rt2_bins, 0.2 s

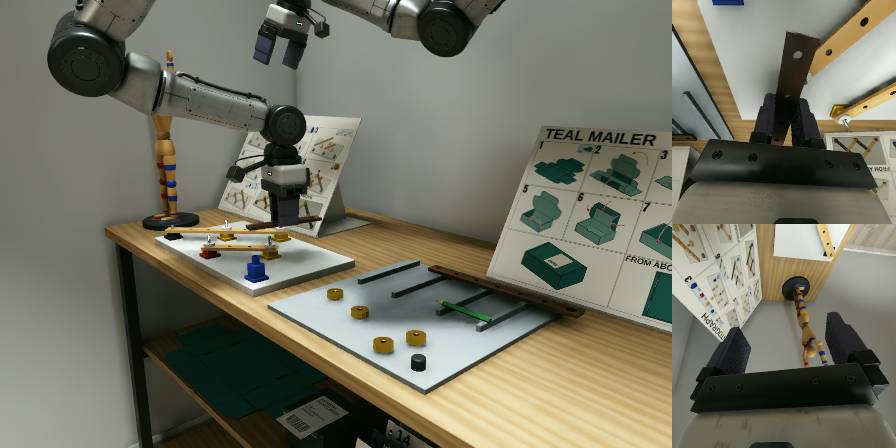R 494 237 396, 15 35 -93, -85 53 6, 94. L 262 215 98, 0 0 -100, 88 47 0, 23. Camera -702 146 336, 97 -3 -25, -3 -100 -1

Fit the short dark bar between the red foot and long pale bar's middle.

0 128 128 128 128 128 128 0 142 153 129 128 128 171 255
